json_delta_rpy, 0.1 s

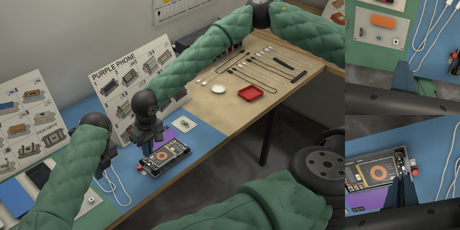R 664 244 82, 0 0 -100, -8 100 0, 9. L 633 450 142, 15 1 -99, 7 -100 0, 0. Base. Camera -92 758 994, 59 -49 -64, -64 -77 0

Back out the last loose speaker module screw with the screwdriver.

{"right": {"position": {"x": -2.1, "y": -1.4, "z": -0.2}, "rotation": {"roll": 0.0, "pitch": 0.0, "yaw": -11.1}, "grip": 0.00}}
